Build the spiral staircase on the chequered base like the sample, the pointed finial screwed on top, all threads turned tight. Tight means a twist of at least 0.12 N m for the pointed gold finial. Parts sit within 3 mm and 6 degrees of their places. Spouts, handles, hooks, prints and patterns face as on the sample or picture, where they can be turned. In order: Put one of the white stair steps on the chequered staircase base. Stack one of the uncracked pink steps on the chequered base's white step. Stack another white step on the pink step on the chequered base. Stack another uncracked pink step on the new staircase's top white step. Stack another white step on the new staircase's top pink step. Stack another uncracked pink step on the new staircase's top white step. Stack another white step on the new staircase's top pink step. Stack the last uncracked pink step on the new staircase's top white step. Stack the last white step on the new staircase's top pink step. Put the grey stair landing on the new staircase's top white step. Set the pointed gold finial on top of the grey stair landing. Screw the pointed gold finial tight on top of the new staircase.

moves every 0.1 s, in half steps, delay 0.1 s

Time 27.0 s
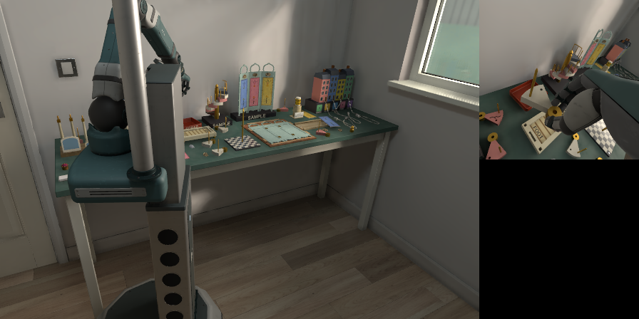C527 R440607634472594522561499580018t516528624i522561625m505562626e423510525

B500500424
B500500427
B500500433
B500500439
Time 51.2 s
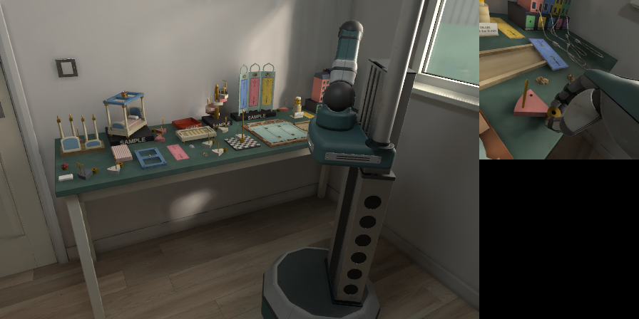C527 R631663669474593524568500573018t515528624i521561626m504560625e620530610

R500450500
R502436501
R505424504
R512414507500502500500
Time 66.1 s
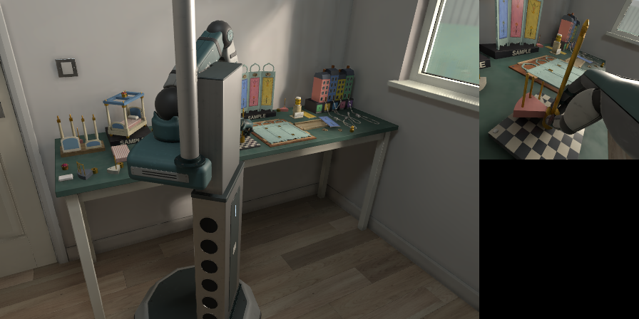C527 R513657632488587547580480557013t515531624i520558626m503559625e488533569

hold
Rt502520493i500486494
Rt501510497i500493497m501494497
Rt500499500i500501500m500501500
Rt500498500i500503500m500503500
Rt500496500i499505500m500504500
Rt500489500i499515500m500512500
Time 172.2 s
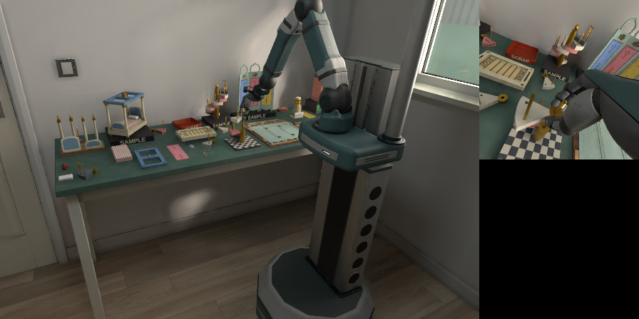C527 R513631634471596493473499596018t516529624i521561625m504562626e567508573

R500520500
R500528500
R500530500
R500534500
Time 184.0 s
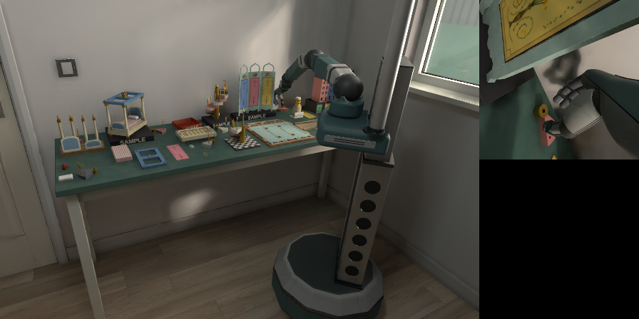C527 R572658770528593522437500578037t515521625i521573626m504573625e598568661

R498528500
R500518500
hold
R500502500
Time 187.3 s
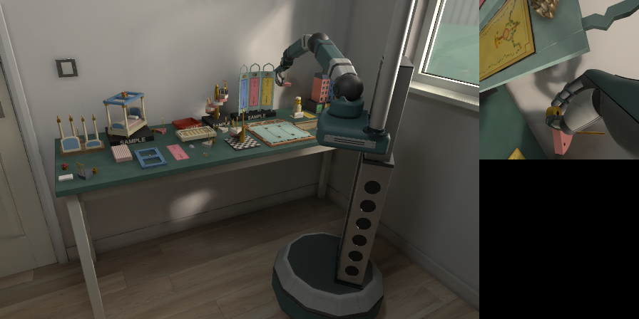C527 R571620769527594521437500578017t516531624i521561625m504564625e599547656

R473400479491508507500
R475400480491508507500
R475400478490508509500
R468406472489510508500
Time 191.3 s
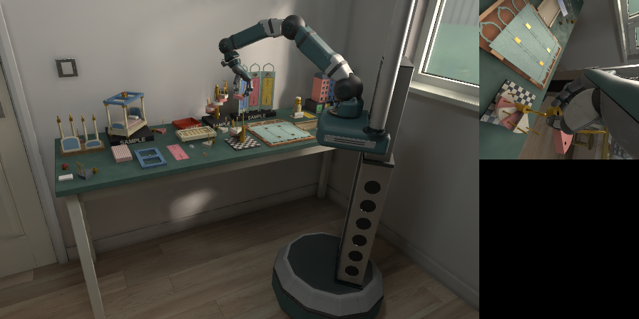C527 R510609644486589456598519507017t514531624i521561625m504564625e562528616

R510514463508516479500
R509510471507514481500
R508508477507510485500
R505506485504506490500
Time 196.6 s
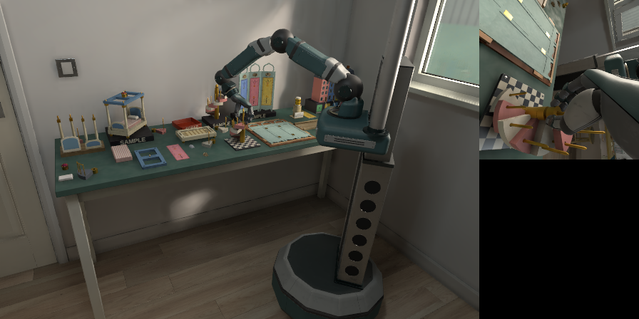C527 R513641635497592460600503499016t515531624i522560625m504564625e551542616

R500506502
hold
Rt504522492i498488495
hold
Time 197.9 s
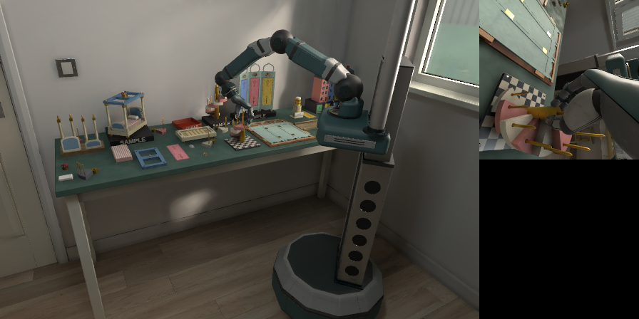C527 R513642635497592460600503499018t516530624i522561625m504564625e551542617

Rt500491500i500511500m500510500
Rm500507500
Rt500495500
hold
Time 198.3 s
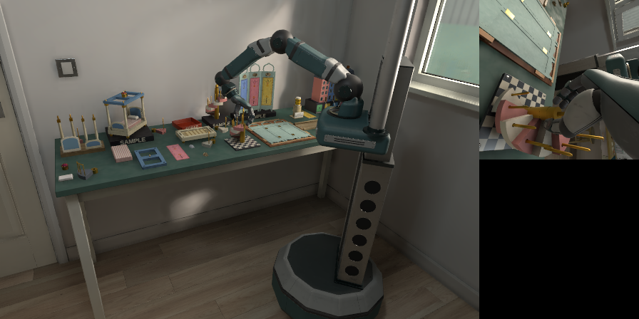C527 R513642635497592460600503499034t516522624i521571625m504573625e551543617

Rm501499500
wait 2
R500480500
R500458500
R502438500
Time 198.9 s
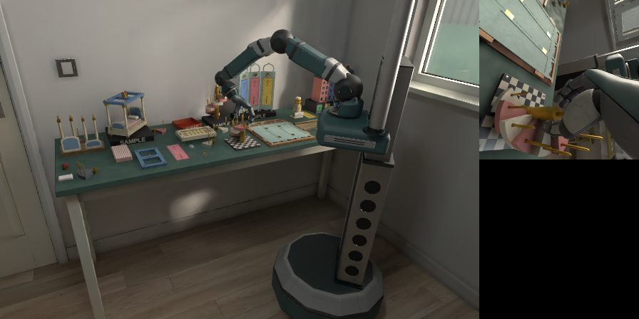C527 R513640635497592460600503499037t516521624i521573625m505573625e552542616

R503424505t500499500i500501500m500501500
R513422520500506500500
R526430541502512500500
R544456564502520500500
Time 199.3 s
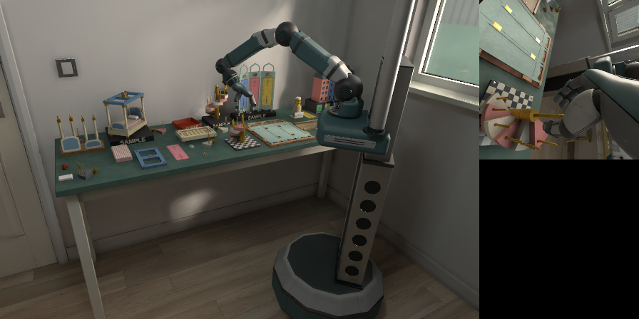C527 R514625637496592460600503497038t515520624i521574625m505573625e556534615

R558484578502526498500
R567498584504530499500
R570500580504530501500
R573498575504530501500
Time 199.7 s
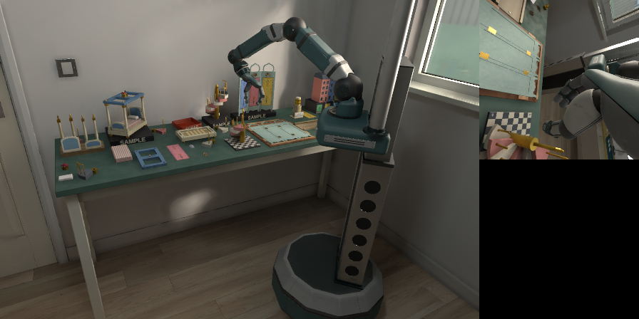C527 R526619654489593464598504479039t515520624i521574625m505574625e565530623

R576498569504530499500
R578498566504530499500
R581498560504530499500
R586498557504528499500
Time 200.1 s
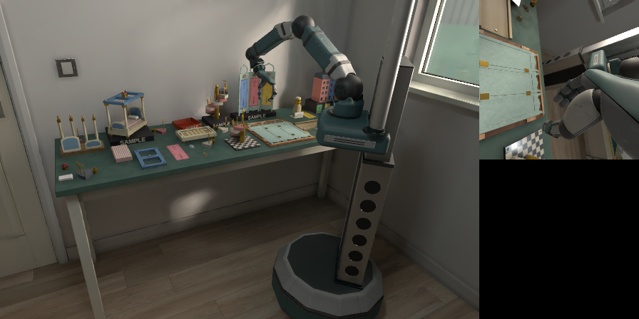C527 R544619671481594470590505457039t515520624i521574625m505574625e576528632

R587498553504528499500
R590498547504530499500
R592498544505530497500
R595498538505530497500
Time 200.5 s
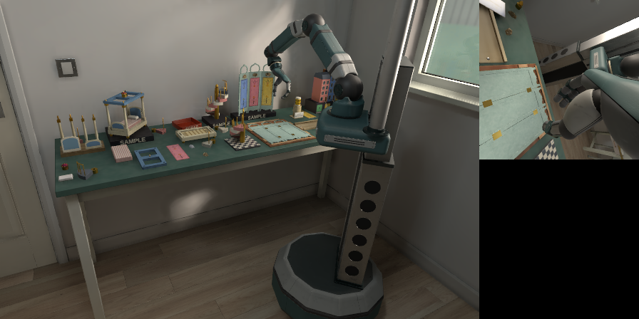C527 R564618683476594478578506438039t515520624i521574625m505574625e588527638

R596498534505530497500
R597498528504530499500
R600498522504528499500
R600498519503530496500
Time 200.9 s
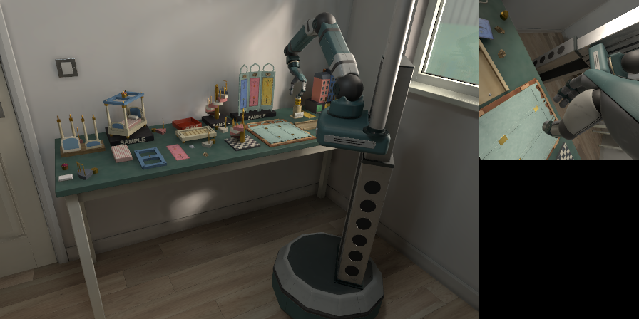C527 R586618692473595487562507422039t515520624i521574625m505574625e601525642

R601498515503530496500
R600498508503530496500
R601498502503530496500
R602498497503530496500
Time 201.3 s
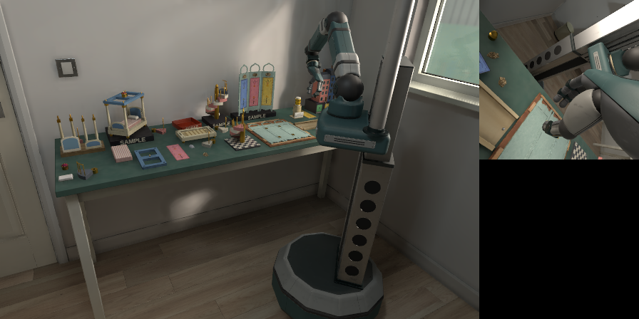C527 R610617695473596495543507410039t515520624i521574625m505574625e614524643

R601498492503530496500
R599498488503530496500
R598498482503530496500
R595498477503528496500
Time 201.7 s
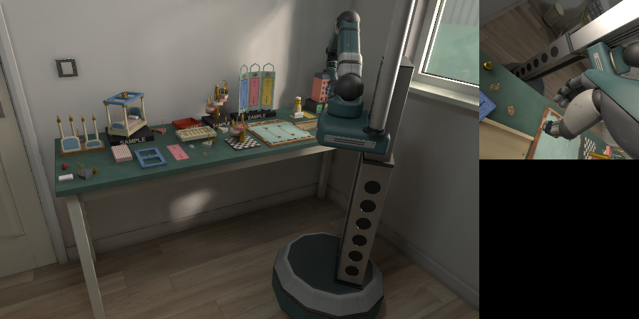C527 R634617694474597503521509403039t515520624i521574625m505574625e626523641

R589498476503528496500
R577498476501524496500
R562498478501520496500
R543498483500514498500
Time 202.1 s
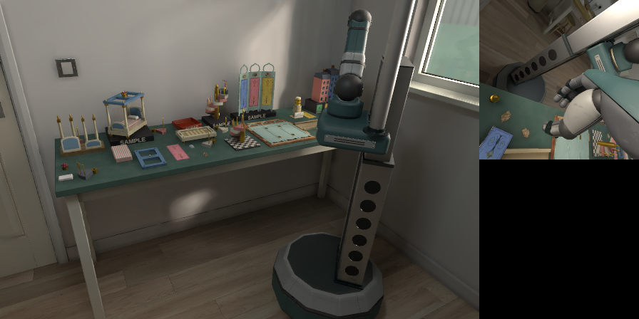C527 R654617689478597510500510400039t515520624i521574625m505574625e637521637

R529498486500510498500
R513500494500506498500
hold
hold
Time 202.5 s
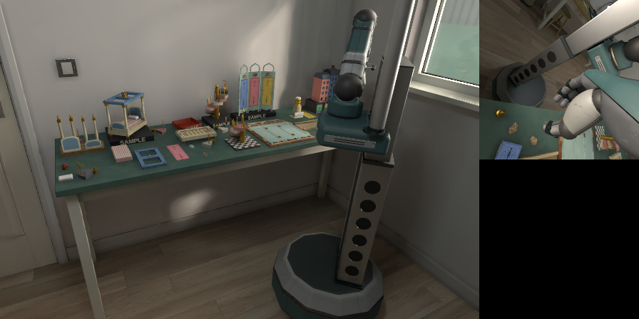C527 R662616686480597512492511401039t515520624i521574625m505574625e641521635

hold
B500500501
B500500507
B500500520
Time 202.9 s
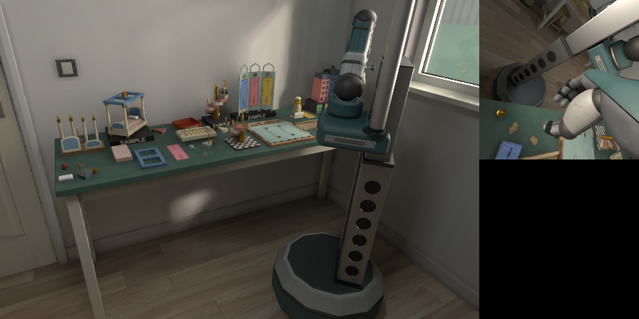C527 R662616686480597512492511401039t515520624i521574625m505574625e641521635

B500500535
R498500500 B500500548
B500500558
B500500565
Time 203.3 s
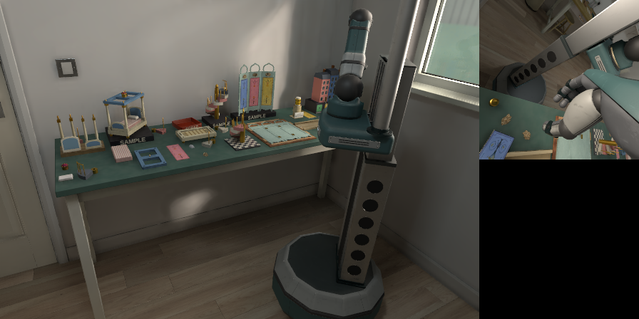C527 R651616688479597510502510401039t515520624i521574625m505574625e635521636

R498500499 B501500569
B501500572
B501500572
B501500568
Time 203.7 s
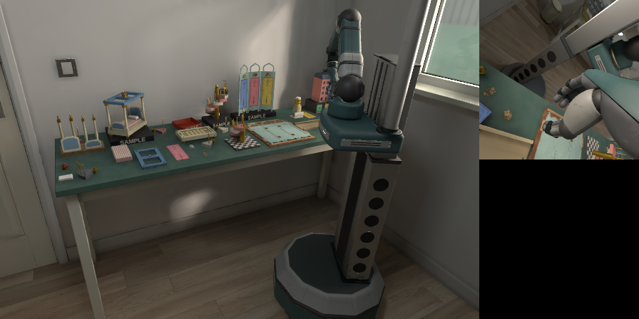C527 R627617690478597505523510403039t515520624i521574625m505574625e622521635

B501500561
B501500552
B501500540
B501500527
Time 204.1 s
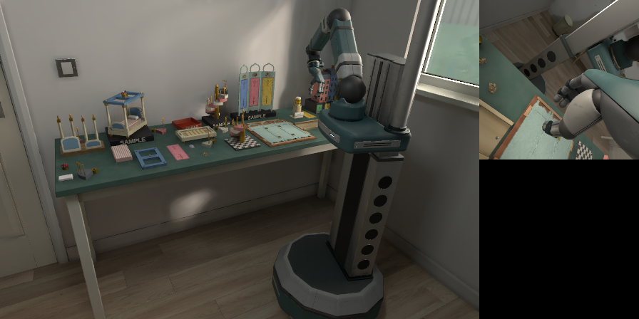C527 R605617687477597501541510409039t515520624i521574625m505574625e611521632

B501500513
R504500501 B504500504
B512500503
B522500509
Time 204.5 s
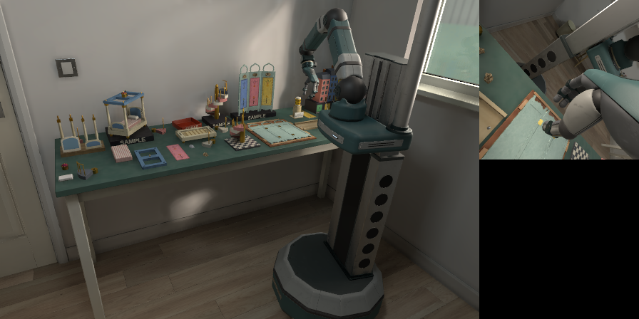C527 R599617685477597500545511411039t515520624i521574625m505574625e608521631

B531500519
B539501526
R496498499 B547502529
B554502530
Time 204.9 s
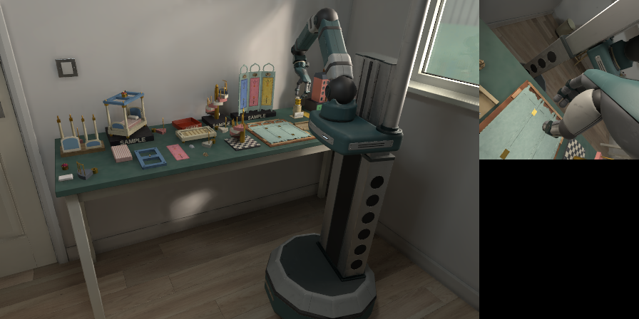C527 R585617681477597499547511412039t515520624i521574625m505574625e594521627

R496500499 B560503531
B563503532
B566503531
B568504530
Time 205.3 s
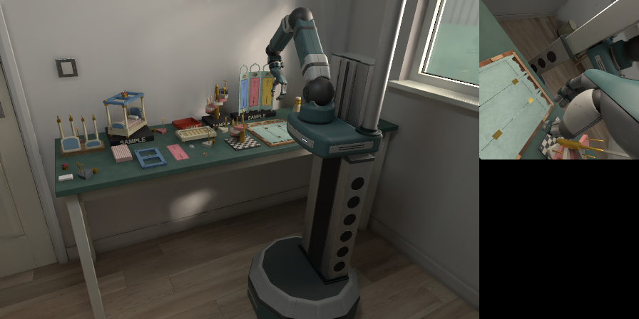C527 R551616671477597497554510416039t515520624i521574625m505574625e565521617

B567504530
B566504526
B562503523
B558503520
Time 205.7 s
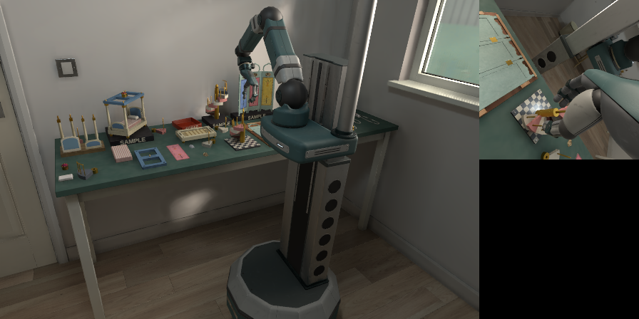C527 R514617655477597495561510422039t515520624i521574625m505574625e533521603

B551503518
B544502515
B536502510
R504500502 B528502508
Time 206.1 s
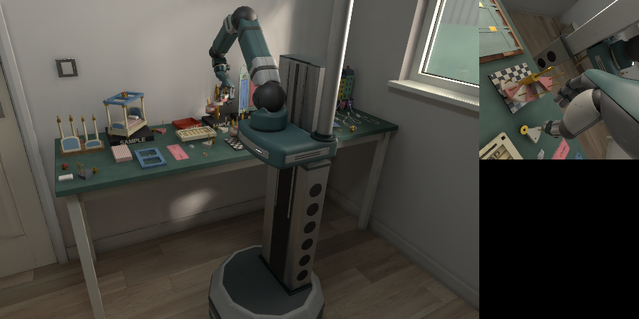C527 R487616641478597494566510426039t515520624i521574625m505574625e509521591

B518502504
B508502500
hold
hold
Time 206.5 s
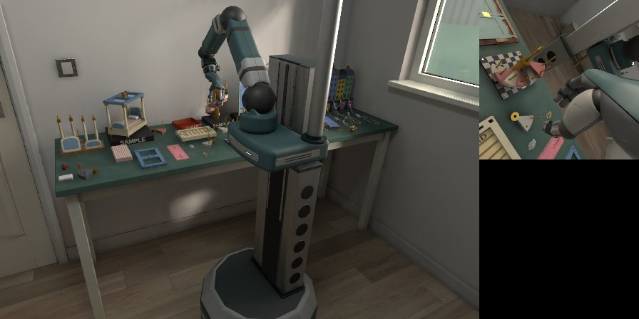C527 R477617636478597494567510427039t515520624i521574625m505574625e501521586

hold
hold
R498518497 B500500500
R497536495500498500500
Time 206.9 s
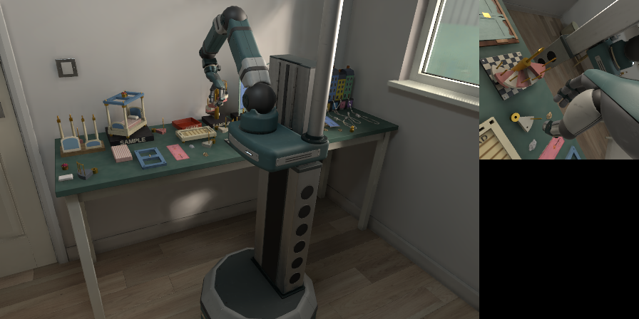C527 R478617636478597494567511427039t515520624i521574625m505574625e501521586

R491550494
R490558492500496500500
R491560489
R492554491500498500500
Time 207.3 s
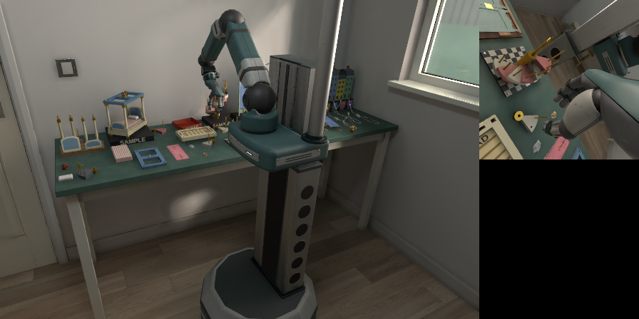C527 R477627635478597493568510428039t515520624i521574625m505574625e498525589

R495542496
R500530500
R502516499
hold
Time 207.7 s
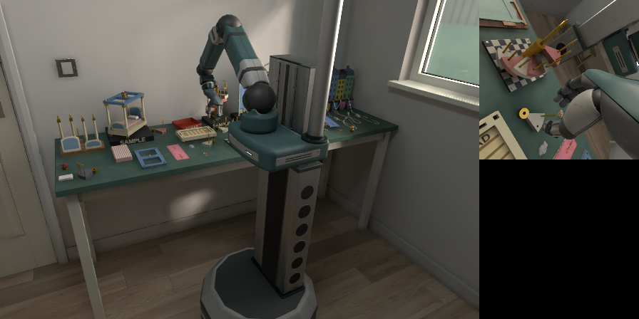C527 R476637634478597493569510428039t515520624i521574625m505574625e496529592

R500500500
hold
hold
hold
R500514500
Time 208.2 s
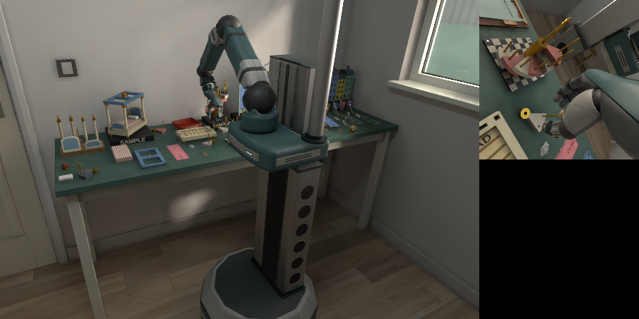C527 R476637634478597493569510428039t515520624i521574625m505574625e496529592

R502530499
R503542501
R503550501
R502556499
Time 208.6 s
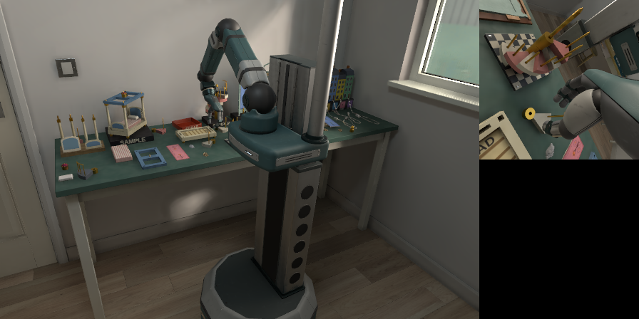C527 R476645634478597493569510428039t515520624i521574625m505574625e495532594

R502558499
R502554499
R503548501
R501542502
